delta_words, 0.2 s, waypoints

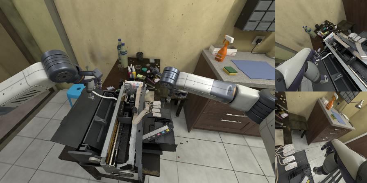R 206 467 453, 0 100 0, 81 0 58, 45, tips 15 6 125, 15 89 126, 6 44 74, -9 40 66, -21 39 59. L -192 362 388, 0 100 0, -16 0 -99, 42, tips 16 -7 124, 15 -85 125, 6 -44 74, -10 -40 66, -22 -39 59. Base. Camera 1450, 0 68 74, 100 0 0

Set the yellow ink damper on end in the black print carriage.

R left 16 down 32 away 7 cw 10 open 2t499498500i500501500m500500501r500500501l500500500 L right 4 down 10 near 1 cw 2 close 5t500496500i500504500m500500500r500500500l500500500 B500500500
